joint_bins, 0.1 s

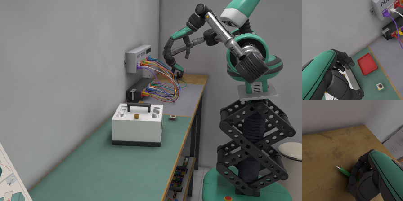R joints 108 54 -124 70 -93 99 -12, 488 -503 -5, 9 -14 -99, -88 -48 -1, 0, tips 18 37 106, 19 53 108, 7 44 66, -10 42 59, -21 41 53. L joints -29 84 84 131 94 -96 36, 373 332 307, 0 0 -100, -100 0 0, 61, tips 15 -9 125, 21 -85 126, 4 -85 125, -12 -86 122, -27 -87 110. Torso joints 193. Base. Camera 185 1730 538, 21 -93 -30, -98 -22 1

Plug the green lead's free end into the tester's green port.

128 128 128 129 128 128 128 9 128 127 128 128 130 128 128 128 128 128 127 130 128 128 128 128 128 128 128 128 128 128 161 128 128 128 128 128 128 128 128 128 128 128 128 128 128 128 128 128 128 128
